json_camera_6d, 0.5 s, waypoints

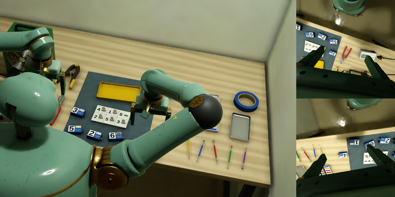R 4 89 1457, -9 70 71, -99 -11 -1, 110. L -356 -33 1406, -8 70 71, -99 -11 -1, 110. Camera 1310, 9 -70 -71
{"right": {"position": [0.004, 0.089, 1.457], "rotation": [-0.072, 0.709, -0.702, -0.994, -0.112, -0.010], "gripper": 0.110}, "left": {"position": [-0.356, -0.033, 1.406], "rotation": [-0.073, 0.708, -0.702, -0.994, -0.111, -0.009], "gripper": 0.110}}

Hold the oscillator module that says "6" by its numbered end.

{"right": {"position": [-0.003, 0.147, 1.517], "rotation": [-0.073, 0.709, -0.702, -0.994, -0.113, -0.011], "gripper": 0.110}, "left": {"position": [-0.364, 0.025, 1.466], "rotation": [-0.074, 0.708, -0.702, -0.994, -0.112, -0.009], "gripper": 0.110}}
